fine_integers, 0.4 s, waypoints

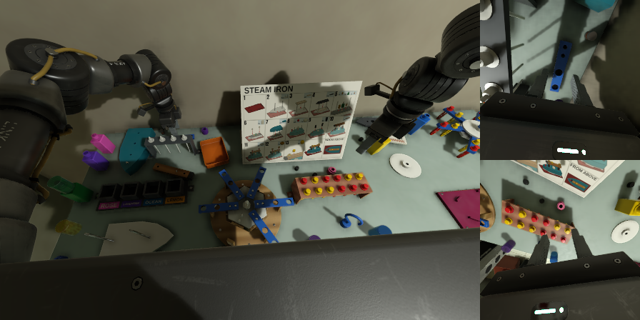R 410 -400 1033, 0 0 -100, 59 -81 0, 44. L 653 236 875, 0 0 -100, 100 6 0, 44. Base. Camera 120 -5 1447, 54 -4 -84, -7 -100 0
41040,-40003,103286,29841,9691,46,4404,65302,23611,87545,-21556,-22814,-16,4405,0,0,0

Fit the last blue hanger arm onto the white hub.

41009,-39999,103267,29834,9685,41,4404,65221,23562,83532,-21557,-22828,134,4405,1,0,-3
